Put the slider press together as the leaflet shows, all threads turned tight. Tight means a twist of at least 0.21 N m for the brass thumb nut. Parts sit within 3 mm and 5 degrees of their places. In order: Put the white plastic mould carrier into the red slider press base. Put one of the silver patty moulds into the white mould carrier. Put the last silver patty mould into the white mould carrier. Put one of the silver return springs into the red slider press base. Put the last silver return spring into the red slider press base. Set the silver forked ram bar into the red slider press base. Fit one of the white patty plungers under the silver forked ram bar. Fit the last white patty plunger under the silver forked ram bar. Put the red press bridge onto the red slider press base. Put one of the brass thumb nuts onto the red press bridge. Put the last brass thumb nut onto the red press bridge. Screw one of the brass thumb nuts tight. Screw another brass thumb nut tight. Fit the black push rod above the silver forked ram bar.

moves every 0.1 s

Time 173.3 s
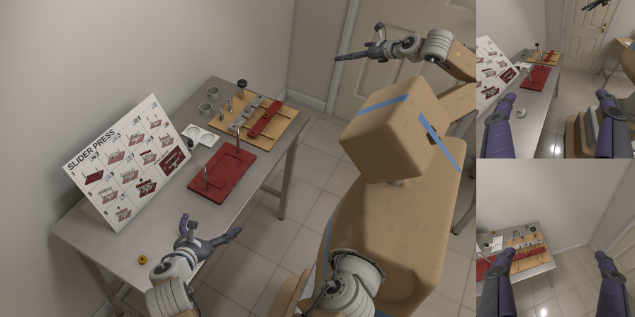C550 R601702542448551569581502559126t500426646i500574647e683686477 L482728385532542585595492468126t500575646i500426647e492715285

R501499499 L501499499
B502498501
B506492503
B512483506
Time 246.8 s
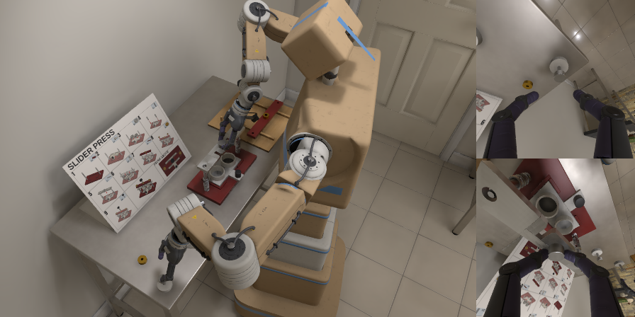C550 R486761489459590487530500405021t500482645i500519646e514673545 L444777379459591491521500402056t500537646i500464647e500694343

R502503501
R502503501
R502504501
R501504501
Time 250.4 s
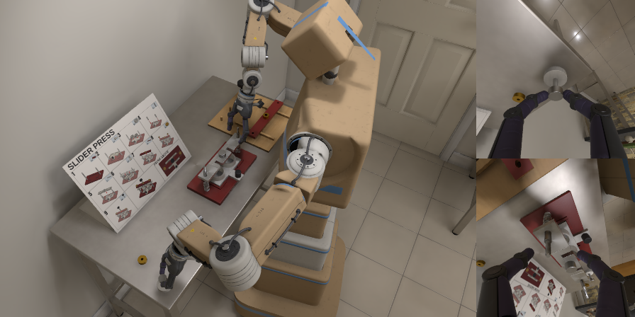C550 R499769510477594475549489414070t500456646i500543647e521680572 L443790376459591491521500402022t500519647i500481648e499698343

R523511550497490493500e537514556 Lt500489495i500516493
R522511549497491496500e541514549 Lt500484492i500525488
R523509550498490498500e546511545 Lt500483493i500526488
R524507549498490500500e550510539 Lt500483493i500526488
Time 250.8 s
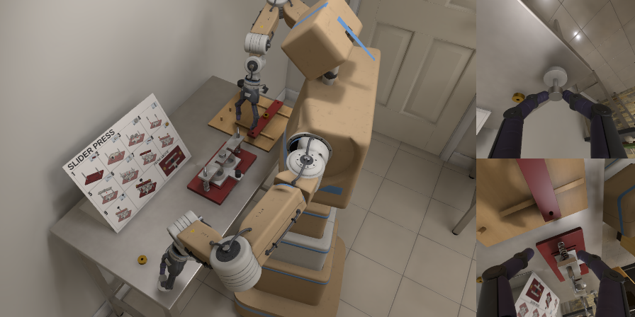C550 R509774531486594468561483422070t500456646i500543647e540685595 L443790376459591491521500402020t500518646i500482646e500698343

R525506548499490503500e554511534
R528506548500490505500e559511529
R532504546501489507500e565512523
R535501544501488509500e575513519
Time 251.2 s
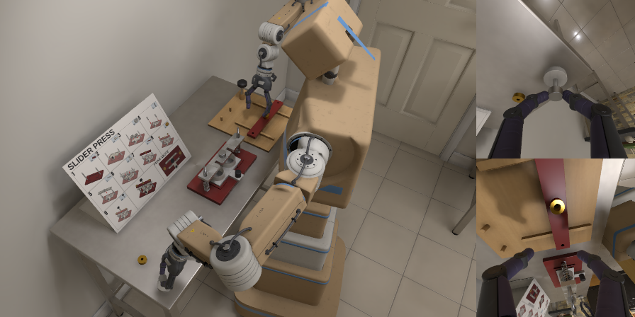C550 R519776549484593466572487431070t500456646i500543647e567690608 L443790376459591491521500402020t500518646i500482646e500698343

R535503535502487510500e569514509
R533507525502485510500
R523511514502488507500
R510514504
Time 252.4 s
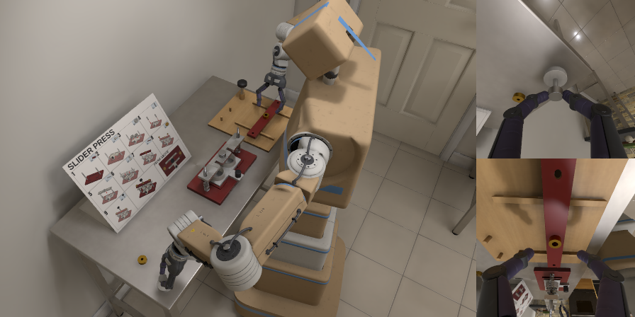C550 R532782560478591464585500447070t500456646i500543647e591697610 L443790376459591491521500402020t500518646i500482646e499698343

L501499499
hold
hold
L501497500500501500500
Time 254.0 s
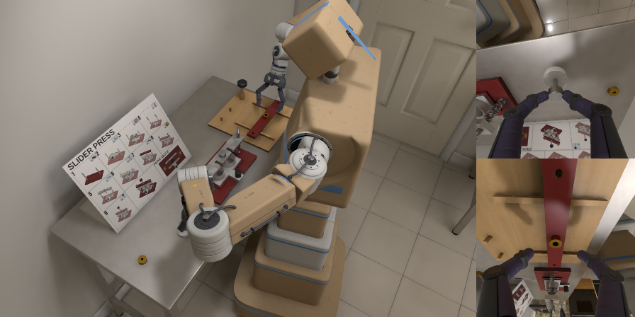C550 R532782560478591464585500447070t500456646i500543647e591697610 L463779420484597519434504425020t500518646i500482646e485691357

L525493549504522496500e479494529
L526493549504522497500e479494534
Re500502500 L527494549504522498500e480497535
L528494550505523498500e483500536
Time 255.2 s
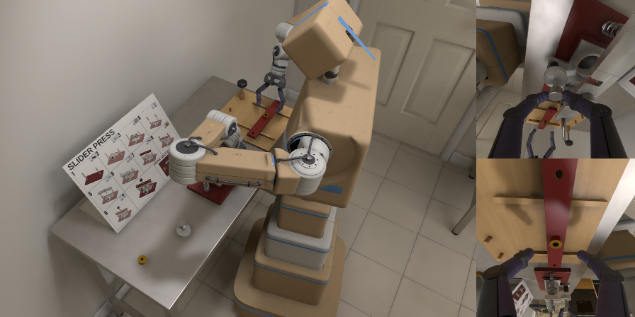C550 R532782560478591464585500447070t500456646i500543647e591697610 L500772482513592538403504523020t500518646i500482646e469690407

L515497528504525503500e503500528
L503498518502521502500
L494500512501513501500
L488500509
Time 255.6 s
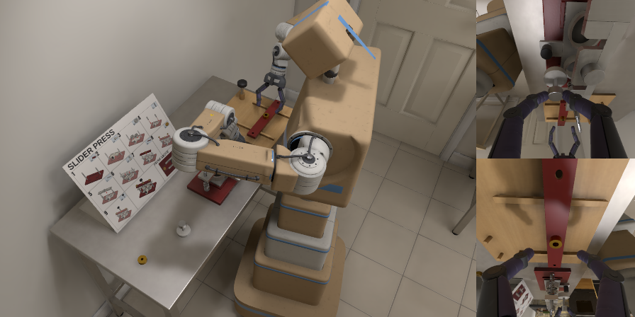C550 R532782560478591464585500447070t500456646i500543647e591697610 L501772490520591536412501547020t500518646i500482646e470690416

L492500504501500500500
hold
hold
hold
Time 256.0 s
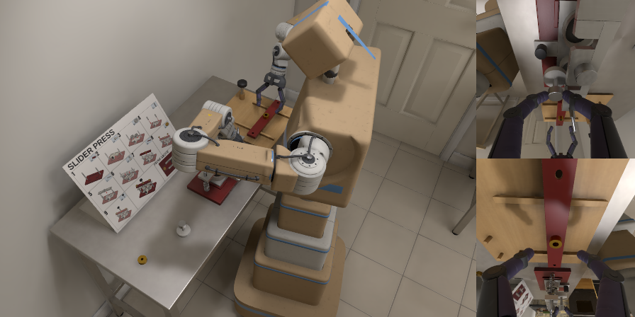C550 R532782560478591464585500447070t500456646i500543647e591697610 L499773491520591536412501547020t500518646i500482646e470690416

hold
hold
L500499498
L500499497
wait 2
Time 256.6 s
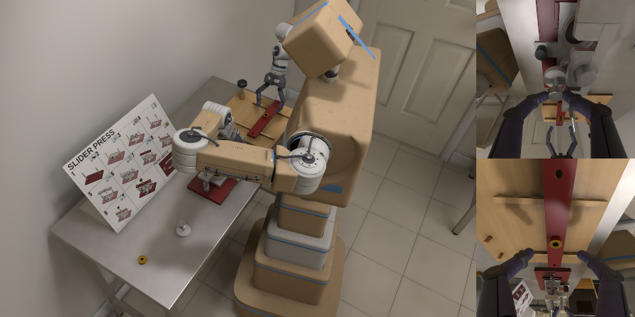C550 R532782560478591464585500447070t500456646i500543647e591697610 L499773490520591536412501547020t500518646i500482646e470690416

hold
L500499500
L498499501
L497499502
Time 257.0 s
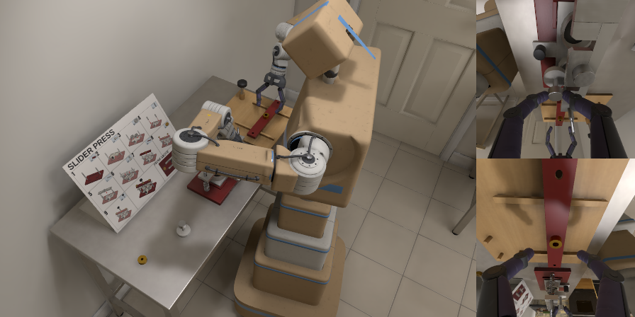C550 R532782560478591464585500447070t500456646i500543647e591697610 L498773491520591536412501547020t500518646i500482646e470690416

L496499502
L496499501
L496498501
R501498498 L496498502
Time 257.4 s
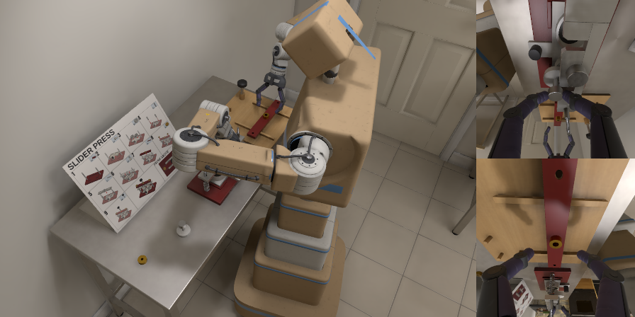C550 R532782560478591464585500447070t500456646i500543647e591697610 L496773492520591536412501547020t500518646i500482646e470690417

L496498502
L496499502
L496499502
L496499502
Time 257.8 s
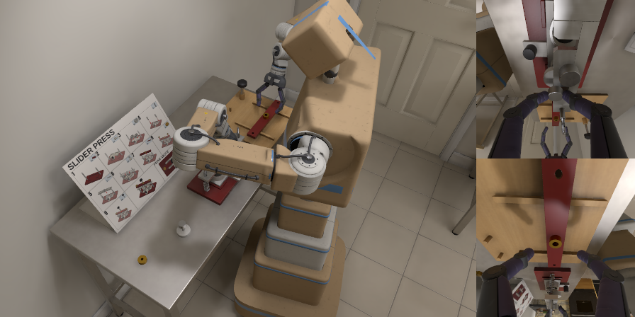C550 R532782560478591464585500447070t500456646i500543647e591697610 L494773494520591536412501547020t500518646i500482646e470690417

L496498501
L496498501
L496499502
L496499502
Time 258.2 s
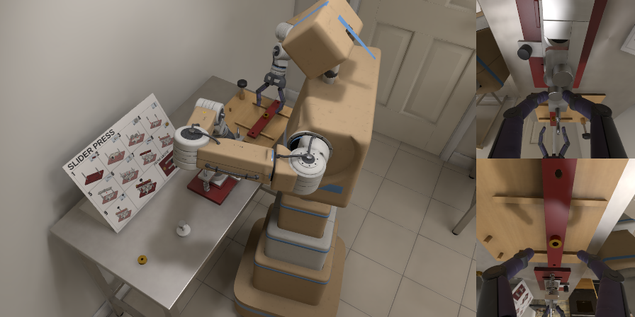C550 R532782560478591464585500447070t500456646i500543647e591697610 L492773495520591536412501547020t500518646i500482646e471690418

L496499501
L496500501
L498501500
hold
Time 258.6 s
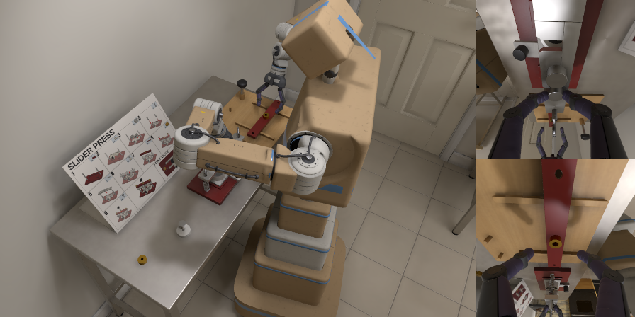C550 R532782560478591464585500447070t500456646i500543647e591697610 L491774496520591536412501547019t500518646i500482646e471691419

hold
L501500499t500487495i500520492
Lt500496499i500507498
Lt500501500i500499500
L500498499t500503500i500497500
L500489497t500505500i500495500
L499480494500498500500t500517500i500483500
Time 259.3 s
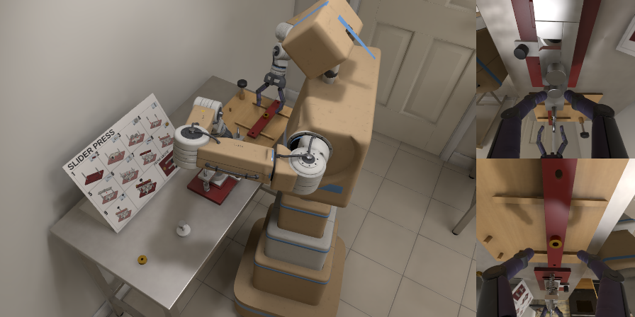C550 R532782560478591464585500447070t500456646i500543647e591697610 L490771496520591537411500547030t500523646i500477647e471690418

L495480487500490500500t500515500
L490484479500480499500i500489500
L483491467499475499500
L477497458499474499500i500499500e499497460
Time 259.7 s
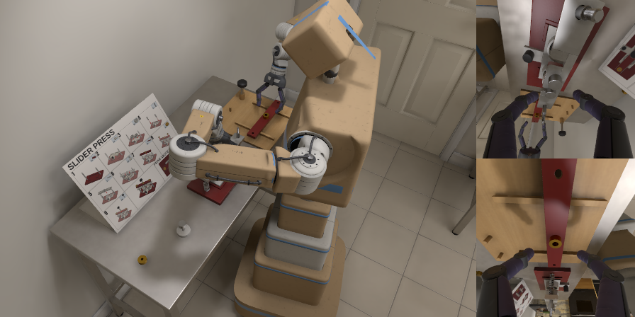C550 R532782560478591464585500447070t500456646i500543647e591697610 L484766485509591540402502519056t500537646i500464647e469687407

L475501454499474498500
L474504451499474498500
L475507450499475499500
L476507449499475500500
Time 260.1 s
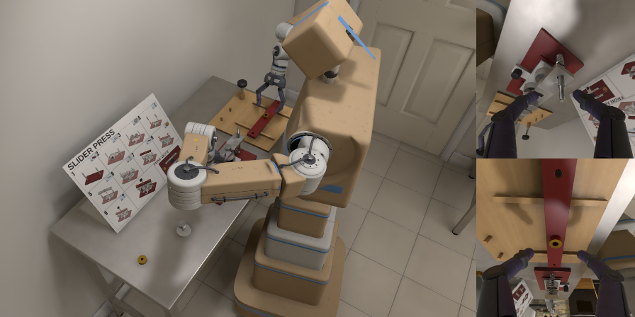C550 R532782560478591464585500447070t500456646i500543647e591697610 L472768464495591541402504480056t500537646i500464647e471688387

L477507450499476500500
L478508449499476501500e515503460
L479508448499475501500
L481508448499474502500
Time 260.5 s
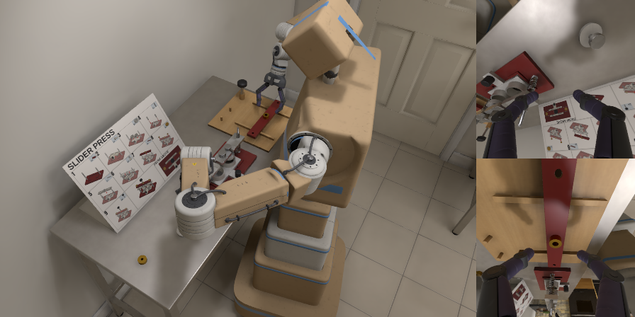C550 R532782560478591464585500447070t500456646i500543647e591697610 L462772443480592535416503446056t500537646i500464647e477690369

L484509450499473502500
L487509454500473502500
L491511463500473502500
L495513474500476502500
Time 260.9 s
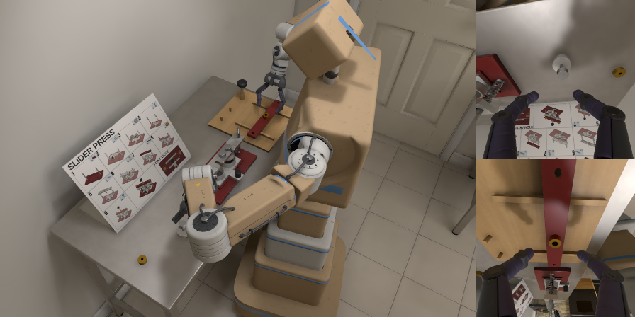C550 R532782559478591464585500447070t500456646i500543647e591697610 L456777425466591525443501418056t500537646i500464647e485694357

L497514488500484502500
L498514496499491501500e493504509
L499508500
L500501500500499500500
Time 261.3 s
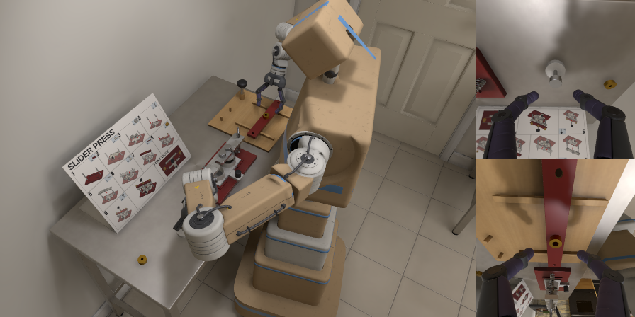C550 R532782560478591464585500447070t500456646i500543647e591697610 L455782423463591520453500412056t500537646i500464647e483696359

hold
hold
hold
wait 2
L501499501
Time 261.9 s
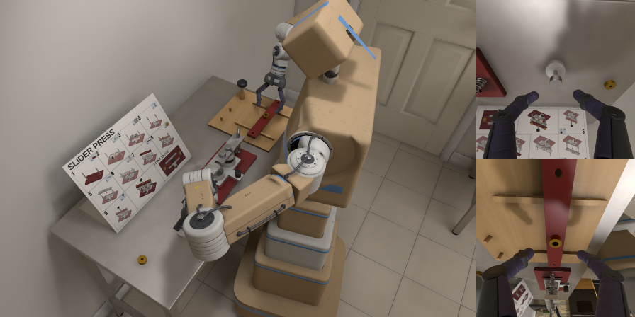C550 R532782560478591464585500447070t500456646i500543647e591697610 L455781423463591520453500412056t500537646i500464647e483696359

hold
hold
hold
L500505499t500495500i500505500
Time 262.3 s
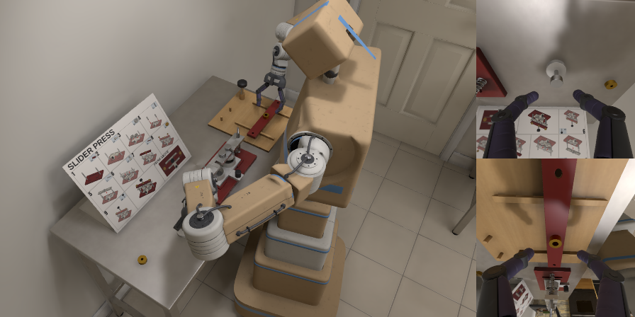C550 R532782560478591464585500447070t500456646i500543647e591697610 L455782423463591520453500412056t500537646i500464647e483696359

L498512498
L498515499t500495500i500505500
L499513499t500495500i500505500
L499511500t500495500i500506500
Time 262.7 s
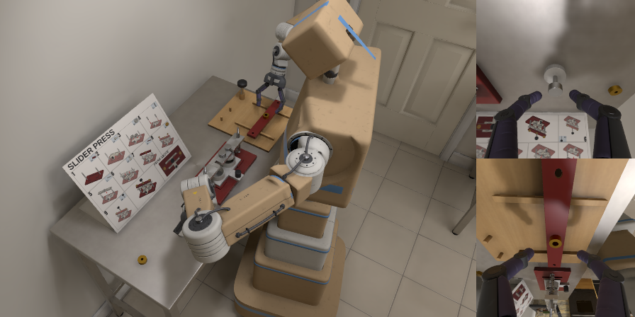C550 R532782560478591464585500447070t500456646i500543647e591697610 L454788423463591520453500412045t500531646i500469647e483699360

L499509500t500495500i500506500
L500505500t500495500i500506500
Lt500495500i500506500
Lt500495500i500506500
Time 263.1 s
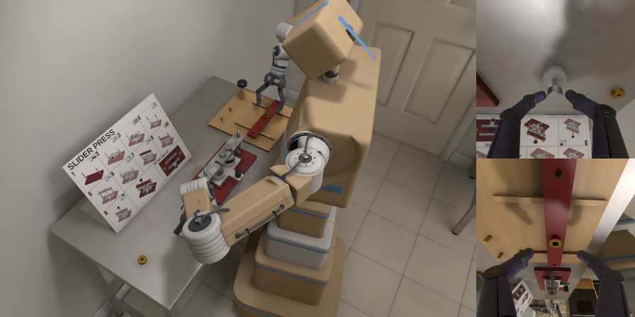C550 R532782560478591464585500447070t500456646i500543647e591697610 L454790423463591520453500411031t500524646i500477647e483701360

Lt500495500i500506500
Lt500495500i500506500
Lt500495500i500501499
Lt500497499i500507498
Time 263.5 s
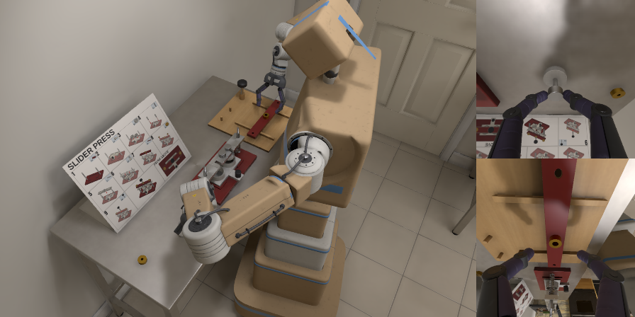C550 R532782560478591464585500447070t500456646i500543647e591697610 L454790423463591520453500411023t500519646i500480647e483701360

Lt500491496i500517493
Lt500485493i500526488
Lt500483493i500526488
hold
hold
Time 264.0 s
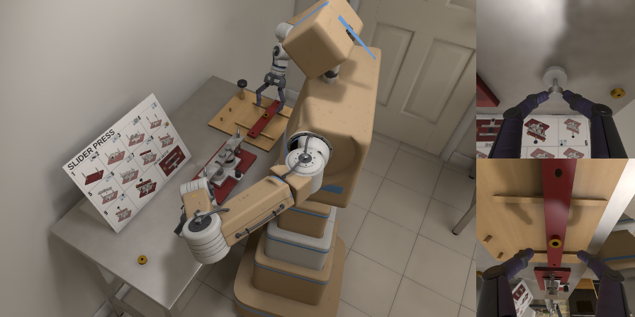C550 R532782560478591464585500447070t500456646i500543647e591697610 L454790423463591520453500412020t500519646i500482646e483701360

L502490500500502500500i500525489
L505481502499505499500
L514480509497510497500
L524485518496514494500
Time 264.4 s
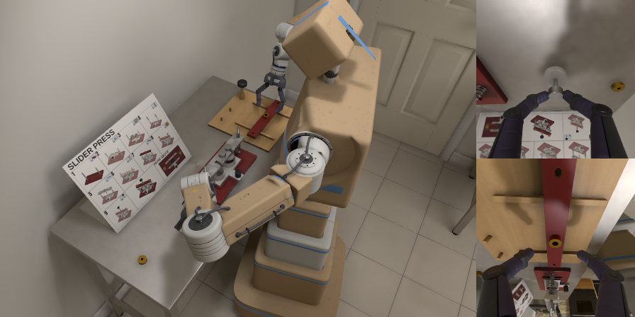C550 R532782559478591464585500447070t500456646i500543647e591697610 L456785425466592521447500415020t500519646i500483646e482698361

L530489527495516492500e480486530
L533492534495516492500
L534494539496517493500
L534494543498517494500
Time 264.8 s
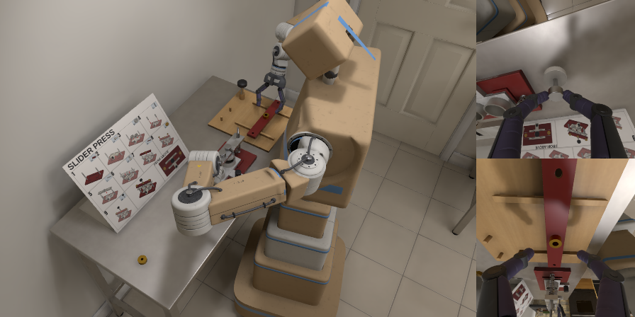C550 R532782560478591464585500447070t500456646i500543647e591697610 L470782439481596521428501431020t500519646i500483646e474693376

L534493544500516496500
L534491544503516498500
L532489541505517501500e493497538
L531487537506517504500e496495536
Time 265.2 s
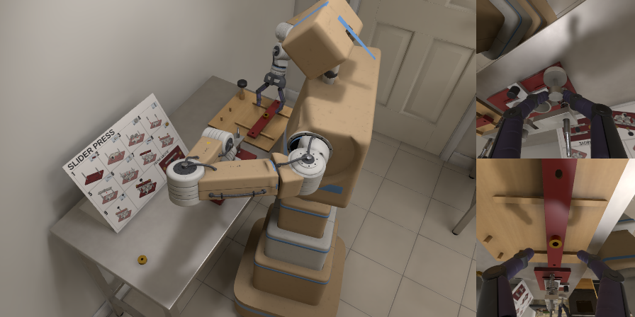C550 R532782560478591464585500447070t500456646i500543647e591697610 L484779458489596527413505450020t500519646i500483646e469692395

L528485531507517506500e498495530
L523485525508516506500e499496520
L513488518506515505500
L502491512504513504500
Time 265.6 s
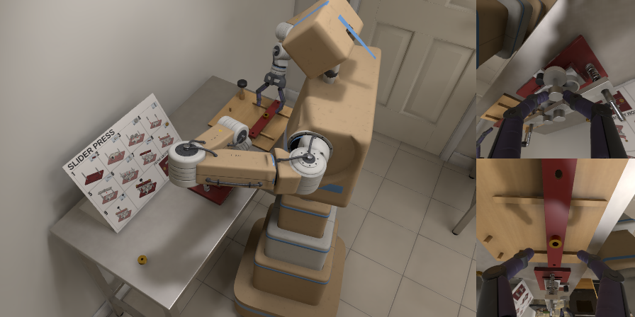C550 R532782560478591464585500447070t500456646i500543647e591697610 L493774469489592538405501470020t500519646i500483646e469690404

L493496510503508502500
L488499508
L492499504
L497498501
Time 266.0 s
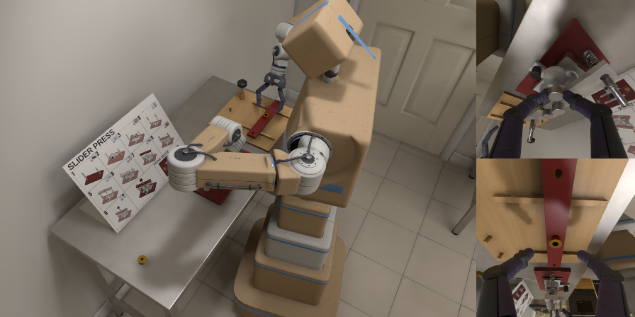C550 R532782560478591464585500447070t500456646i500543647e591697610 L490773474491591541402499480020t500519646i500483646e469692402

hold
hold
L501499498
hold
L502499498
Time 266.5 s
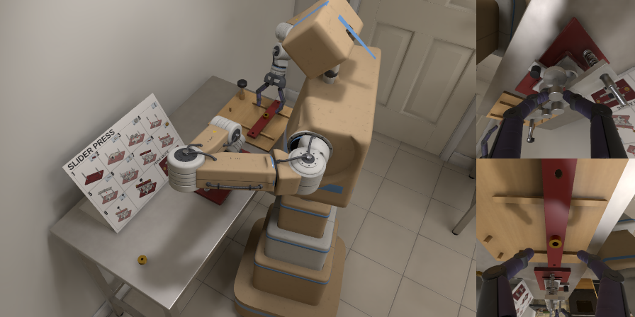C550 R532782560478591464585500447070t500456646i500543647e591697610 L490773474490590542402499479020t500519646i500483646e469692402

L502499497
hold
hold
hold
L500499500
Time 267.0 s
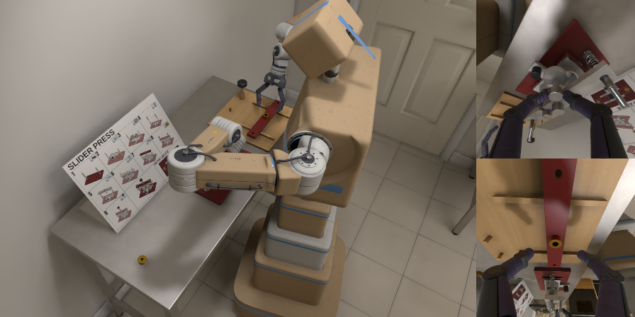C550 R532782560478591464585500447070t500456646i500543647e591697610 L490773474490590541402499479020t500519646i500483646e469692402

L498499502
L497499503
L496499502t500482492i500524490
L496499502
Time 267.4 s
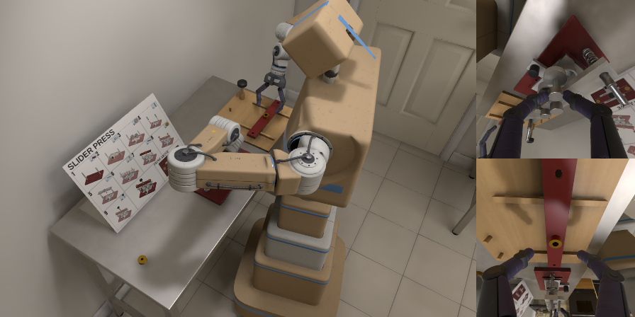C550 R532782560478591464585500447070t500456646i500543647e591697610 L488773475490591541402499480020t500519646i500483646e469692402

L496498502500499500500
L497498503
L496499502
L496499501
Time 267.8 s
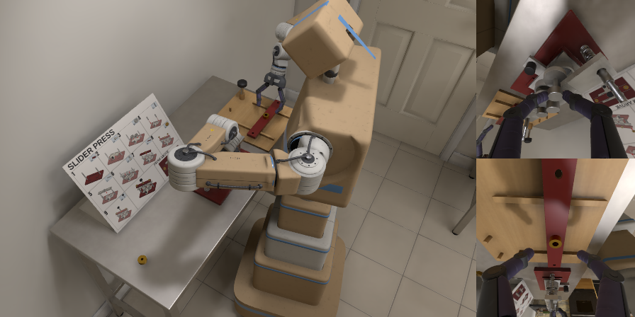C550 R532782560478591464585500447070t500456646i500543647e591697610 L486773477490591541402499479020t500518645i500482646e469692403

L496499501
L496499502
L496498502
L496498502
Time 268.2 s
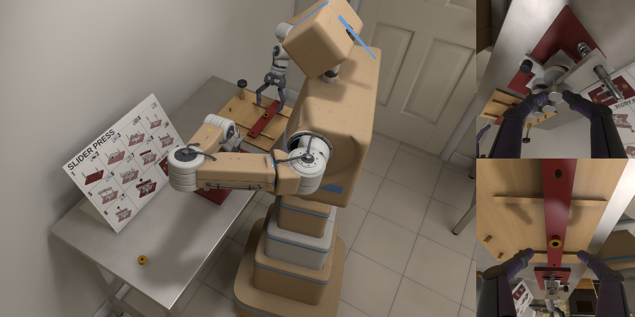C550 R532782560478591464585500447070t500456646i500543647e591697610 L484773478490591541402499479020t500518645i500482646e469693403

L496499502
L496499502
L496499502
L496499501
